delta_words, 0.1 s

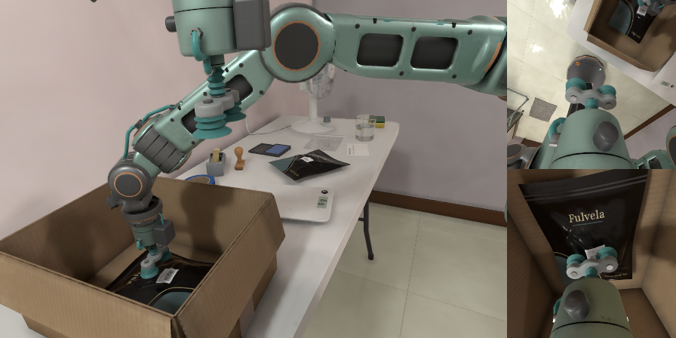R -220 397 480, 0 100 -1, 30 1 95, 40. L -35 73 272, 0 100 0, 23 0 97, 40. Camera 478, -3 40 92, 100 8 0

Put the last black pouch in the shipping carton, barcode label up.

R right 1 up 54 away 1 tipaway 0 L right 1 tipaway 0
